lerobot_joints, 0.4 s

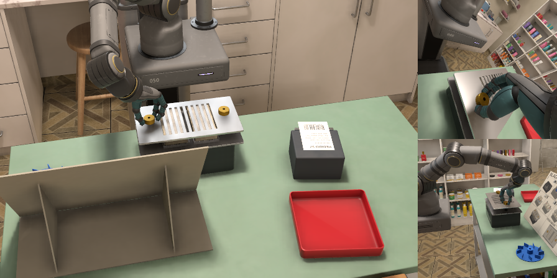R joints 45 50 41 69 -1 93 -126, 472 -93 921, 0 -1 -100, -45 89 -1, 27, tips 14 20 104, 21 60 105, 6 60 106. Torso joints 512. Base. Camera 1562 -179 1748, -75 16 -64, 21 98 0
{"j1.pos": 44.6, "j2.pos": 50.2, "j3.pos": 40.5, "j4.pos": 69.0, "j5.pos": -1.4, "j6.pos": 92.6, "j7.pos": -126.2, "grip.pos": 34, "thumb_x.pos": 14.4, "thumb_y.pos": 20.4, "thumb_z.pos": 104.2, "index_x.pos": 20.9, "index_y.pos": 59.7, "index_z.pos": 105.2, "middle_x.pos": 5.7, "middle_y.pos": 60.5, "middle_z.pos": 105.6, "t1.pos": 511.5, "forward.pos": 0.0, "left.pos": 0.0, "turn_left.pos": 0.0}

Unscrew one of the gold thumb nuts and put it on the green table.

{"j1.pos": 59.6, "j2.pos": 28.0, "j3.pos": 39.2, "j4.pos": 102.0, "j5.pos": 24.6, "j6.pos": 51.2, "j7.pos": -94.8, "grip.pos": 44, "thumb_x.pos": 13.7, "thumb_y.pos": 15.3, "thumb_z.pos": 104.2, "index_x.pos": 19.8, "index_y.pos": 63.1, "index_z.pos": 105.3, "middle_x.pos": 5.7, "middle_y.pos": 63.7, "middle_z.pos": 105.5, "t1.pos": 511.5, "forward.pos": -0.1, "left.pos": 0.0, "turn_left.pos": 0.0}
